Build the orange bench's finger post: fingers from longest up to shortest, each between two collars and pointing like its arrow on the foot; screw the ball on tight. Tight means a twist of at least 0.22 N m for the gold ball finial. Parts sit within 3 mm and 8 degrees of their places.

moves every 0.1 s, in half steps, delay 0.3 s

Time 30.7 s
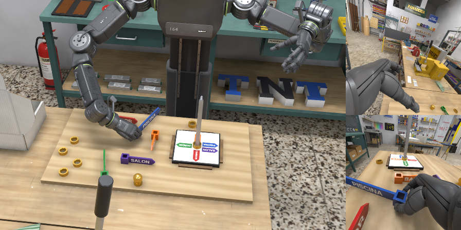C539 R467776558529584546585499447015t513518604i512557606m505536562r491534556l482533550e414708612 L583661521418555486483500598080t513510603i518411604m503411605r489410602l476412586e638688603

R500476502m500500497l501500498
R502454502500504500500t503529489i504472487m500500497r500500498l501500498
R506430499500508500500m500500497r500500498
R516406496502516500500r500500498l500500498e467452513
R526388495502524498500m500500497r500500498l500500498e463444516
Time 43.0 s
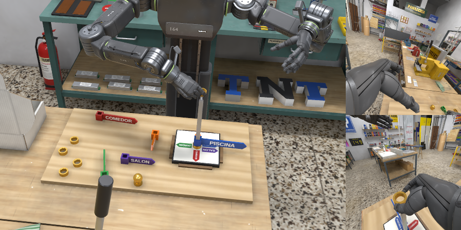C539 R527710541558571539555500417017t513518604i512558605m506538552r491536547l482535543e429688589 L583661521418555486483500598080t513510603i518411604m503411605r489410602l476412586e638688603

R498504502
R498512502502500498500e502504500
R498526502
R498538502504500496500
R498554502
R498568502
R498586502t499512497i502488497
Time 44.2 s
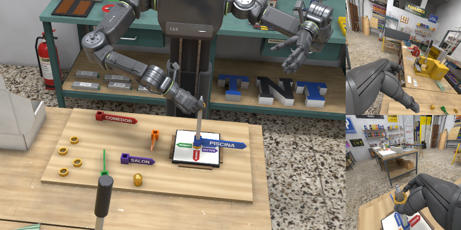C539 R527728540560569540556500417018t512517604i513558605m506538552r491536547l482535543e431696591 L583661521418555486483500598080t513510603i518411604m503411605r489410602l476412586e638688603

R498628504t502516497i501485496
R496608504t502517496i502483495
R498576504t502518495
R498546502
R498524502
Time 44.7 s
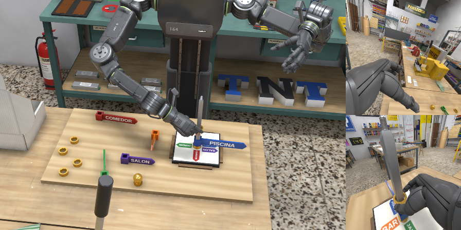C539 R527755540560569540556500417017t512518604i512558605m506538552r491536547l482535543e436711594 L583661521418555486483500598080t513510603i518411604m503411605r489410602l476412586e638688603

Rt502512498i502487497
Rt501507499i501492498
hold
Rm500500501
Rr500500501
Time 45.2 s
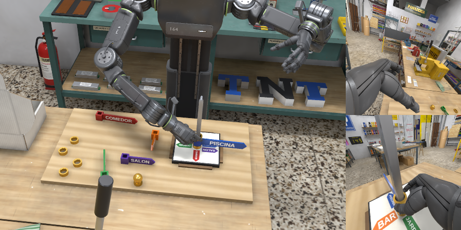C539 R527763540560570540556500417018t513518604i513559606m506538552r491536547l482535543e440716597 L583661521418555486483500598080t513510603i518411604m503411605r489410602l476412586e638688603

Rt501506499i501494499
Rt500502500i500498500m500500499r500501500
R498500502t500499500i500501500m500500499r500500499
Rt500499500i500501500
Rt500498500i500502500
R490496499t500497500i500502500
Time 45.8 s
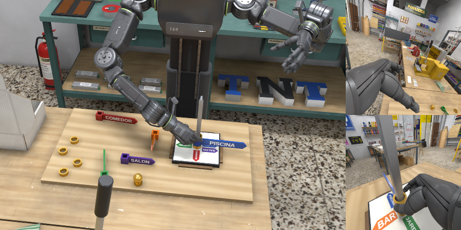C539 R527763540560570540556500417019t513517605i513559605m506538553r491536548l482536543e440716596 L583661521418555486483500598080t513510603i518411604m503411605r489410602l476412586e638688603

R479490494500498500500t500495500i500506500m500500502r500499501l500499501
R459482492498494502500t499493500i500509500m500499505r500498503e483484496
R437476494496488504500r500499505l500499503
R414474503493478509500t500497500m500500505l501498505
R395476516491468511500m500500505r500500502
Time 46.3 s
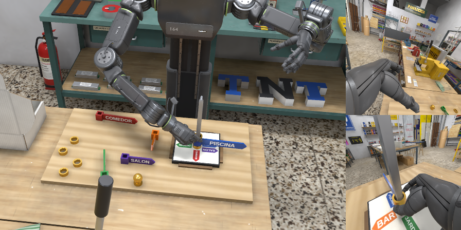C539 R526763540560570540556500417024t513513605i512563606m506538553r492535547l481535543e440716597 L583661521418555486483500598080t513510603i518411604m503411605r489410602l476412586e638688603

R383478532487460513500r500500502l500500502
R376480543485454516500m500499503l500500501
R372484551483450516500r500500502l500500502e440468524
R373488557483448514500r500500502l500500501e442468528
R373492561481448512500l501500501e443470532
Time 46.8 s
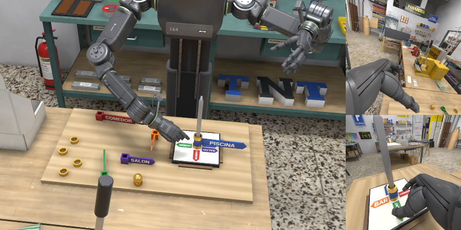C539 R510759541549575545567500426033t513508605i512570606m506537561r492534552l482533548e432712598 L583661521418555486483500599080t513510603i518411604m503411605r489410602l476412586e638688603

R376496565481450512500r500500501
R374498567481450510500r500500501
R374502569481452510500
R372506569483456508500e442464548
R370510571486464505500e441454550
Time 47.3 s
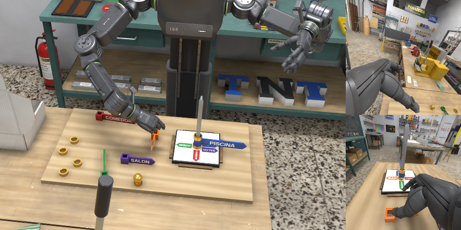C539 R486758551527584547587499451032t513508605i512570606m506536562r492534555l482533550e419706605 L583661521418555486483500599080t513510603i518411604m503411605r489410602l476412586e638688603

R367516574490474503500e441452554
R365520574494484503500e446462564
R363528574e454474565
R365532574e462482566
R372536569500498500500e472488557
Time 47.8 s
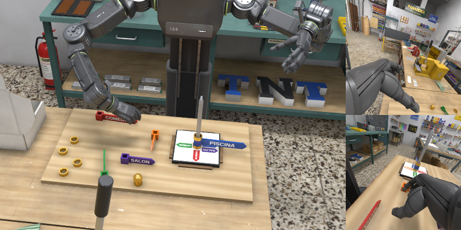C539 R461759564511590542597500476032t513508605i512570606m506536562r492534555l482533550e408700615 L583661521418555486483500598080t513510603i518411604m503411605r489410602l476412586e638688603

R386536562500498500500
R408532549
R433526537
R460516522
hold
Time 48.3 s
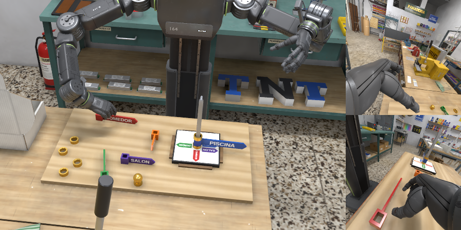C539 R435765577509591541598499480032t513508605i512570606m506536562r492534555l482533550e400695627 L582661521418555486483500599080t513510603i518411604m503411605r489410602l476412586e638688603

hold
hold
hold
hold
hold
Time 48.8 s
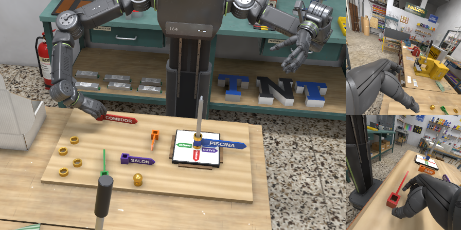C539 R426769581509591541598499480032t513508605i512570606m506536562r492534555l482533550e399696630 L582661521418555486483500598080t513510603i518411604m503411605r489410602l476412586e638688603

hold
R502498502
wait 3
R502508504t500503500i500498500
R503518506t500505500i500496500
R503530508i500496500
R503536510t499504500i500495500
R503534508t499504500i500495500
R503528508t500504500i500494500
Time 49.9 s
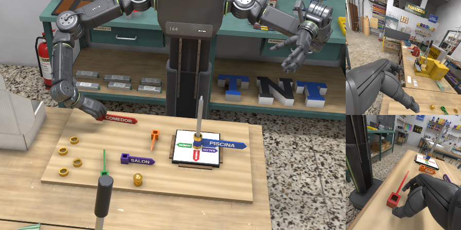C539 R427770581509591541598500480029t513510605i512568606m506536562r492534555l482533550e399696630 L582661521418555486483500598080t513510603i518411604m503411605r489410602l476412586e638688603

Rt500504500i500494500
Rt500504500i500494500
Rt500505500i500494500
Rt500505500i500494500
Rt500501500i500497500
